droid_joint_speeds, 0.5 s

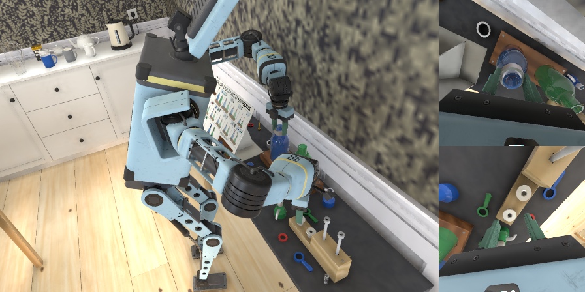R joints 116 68 -121 114 79 -65 77, 405 -367 96, 0 -1 -100, -47 -88 1, 52. L joints 117 14 -104 101 -89 76 -62, 432 12 187, 2 1 -100, 53 -85 0, 45. Torso joints 449. Base. Camera 141 -1027 941, 2 80 -61, 99 -11 -11

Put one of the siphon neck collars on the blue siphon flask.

[0.00, 0.00, 0.00, 0.00, 0.00, 0.00, 0.00, 0.53, -0.01, 0.00, -0.01, 0.00, -0.01, -0.01, 0.00, 0.68, 0.000, 0.000, 0.000, 0.000]
